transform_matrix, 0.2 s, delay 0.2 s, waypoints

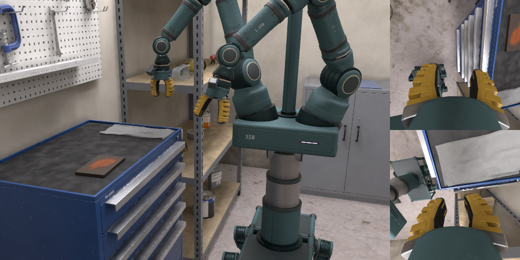R 90 -509 271, 0 1 -100, 0 -100 -1, 35. L 428 -203 283, 23 -21 -95, -19 -97 17, 57. Camera 1574 128 604, -91 -30 -29, -32 95 0
right matrix: 1.000 0.004 0.003 0.090 0.004 -1.000 0.008 -0.509 0.003 -0.008 -1.000 0.271; gripper: 0.035
left matrix: 0.955 -0.187 0.230 0.428 -0.139 -0.968 -0.211 -0.203 0.262 0.170 -0.950 0.283; gripper: 0.057

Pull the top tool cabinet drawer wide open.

right matrix: 1.000 0.003 0.000 0.091 0.003 -1.000 -0.004 -0.509 0.000 0.004 -1.000 0.271; gripper: 0.034
left matrix: 0.957 -0.211 0.200 0.421 -0.100 -0.884 -0.457 -0.248 0.273 0.417 -0.867 0.193; gripper: 0.051
